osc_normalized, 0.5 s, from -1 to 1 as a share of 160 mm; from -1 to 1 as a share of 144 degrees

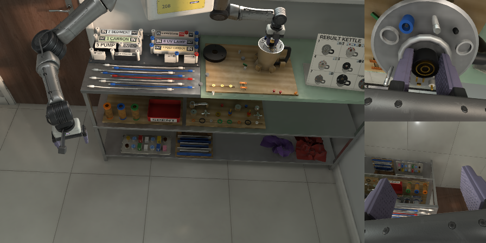R 491 -539 365, 0 0 -100, 0 -100 0, 94. L -47 590 194, -1 1 -100, 29 96 0, 34. Base. Camera 1278 -337 1456, -57 17 -80, 26 97 2

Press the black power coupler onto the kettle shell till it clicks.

[0.000, 0.000, 0.000, 0.000, 0.000, 0.000, -1.00, 0.001, -0.002, -0.006, 0.001, 0.000, 0.000, -0.04, 0.000, 0.000, 0.000]
